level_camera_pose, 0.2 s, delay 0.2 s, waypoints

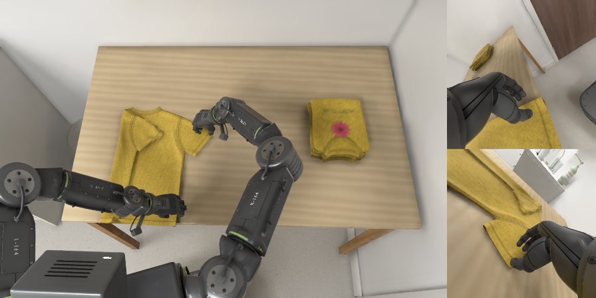R -108 1119 565, 0 100 0, -97 0 25, 24, tips 13 21 105, 17 57 105, 0 57 106, -10 59 103, -23 60 91. L -201 1117 272, 0 100 0, -98 0 -18, 26, tips 12 -20 105, 17 -59 105, 4 -58 105, -10 -59 102, -23 -61 92. Base. Camera 1952, -3 91 41, 100 4 0
R473780391500600500403500525024t500500500i500500500m500500500r500500500l500500500 L450779318500600500402500482026t500500500i500500500m500500500r500500500l500500500 B500500500

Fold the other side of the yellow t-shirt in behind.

R473780391500600500403500525025m500501500 L450780318500600500402500482025m500501500r499500500
